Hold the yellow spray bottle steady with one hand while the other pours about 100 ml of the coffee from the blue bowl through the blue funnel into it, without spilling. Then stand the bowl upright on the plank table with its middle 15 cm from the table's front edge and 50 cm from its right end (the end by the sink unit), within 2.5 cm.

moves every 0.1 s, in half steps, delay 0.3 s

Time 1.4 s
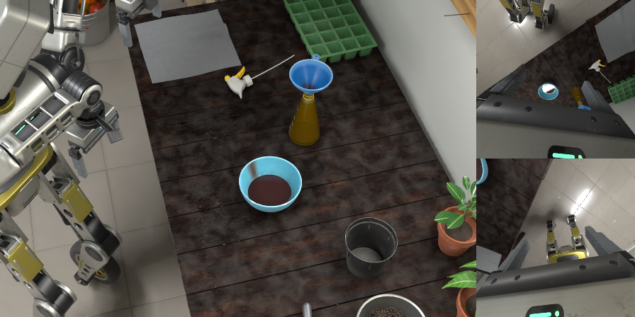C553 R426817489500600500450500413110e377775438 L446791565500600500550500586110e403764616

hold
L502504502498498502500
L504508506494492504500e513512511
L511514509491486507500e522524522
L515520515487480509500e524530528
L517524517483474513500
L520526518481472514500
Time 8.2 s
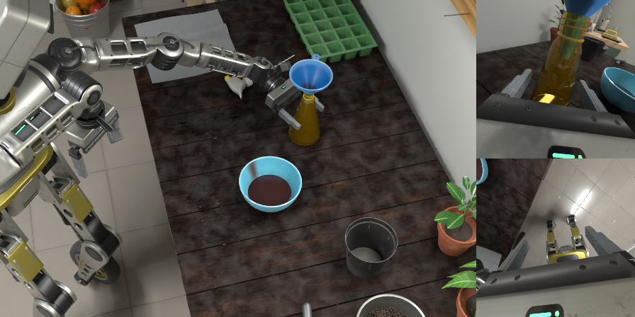C553 R426817489500600500450500413110e377775438 L555887579569519431429500429089e452847606

L500500500500500500496
hold
hold
hold
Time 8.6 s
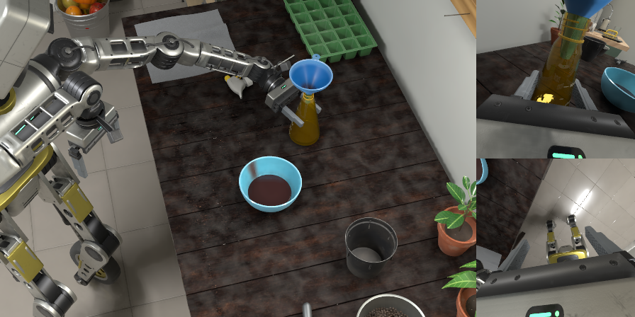C553 R426817489500600500450500413110e377775438 L555887579569519431429500429064e452847606

L496482498500502500500
L487462493500506500500
L462454483500516500500
L435460467500526500500
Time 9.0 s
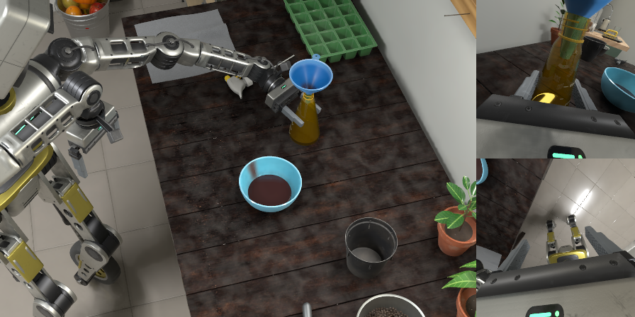C553 R426817489500600500450500413110e377775438 L555887579569519430429500429064e451846607

L418466459498532500500
L410472453498536500500
L408478452500538500500
L408482452500540500500
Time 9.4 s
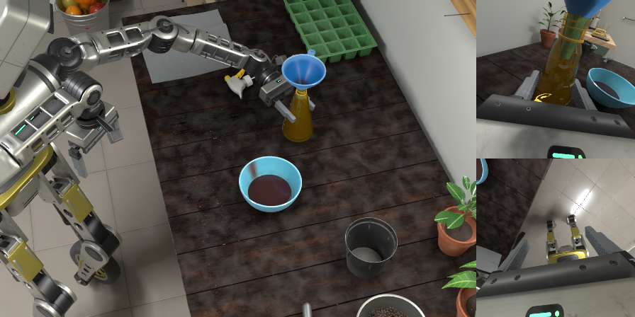C553 R426817489500600500450500413110e377775438 L547879575561520423422500438064e447839617

L410486451500540500500
L412490451498540500500
L414494453498540500500
L416500453500538500500e500490502
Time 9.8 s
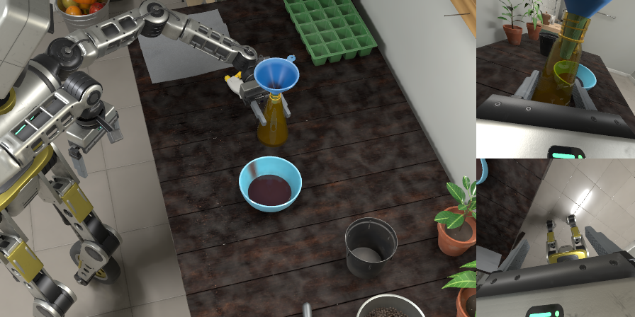C553 R426817489500600500450500413110e377775438 L527874565538520409408500462064e441834625

L418504453500538500500
L420508455500540500500
L420516457500540500500
L424518456498538500500
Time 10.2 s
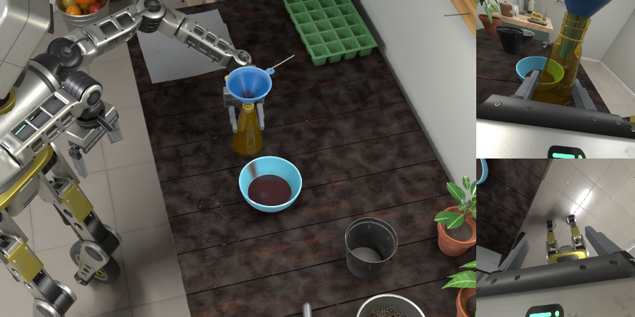C553 R426817489500600500450500413110e377775438 L506873553506519402400500493064e440831627

L428522458500536500500
L434524459500534500500
L447526468500528500500
L460526475500522500500
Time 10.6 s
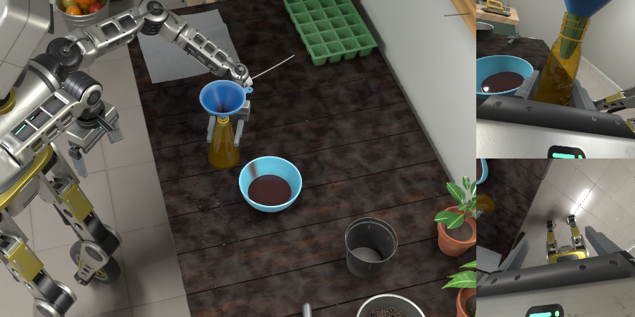C553 R426817489500600500450500413110e377775438 L488876544478519404403500523064e443834624

L475528486500514500500
L487528493500508500500
L496526498
L500520498
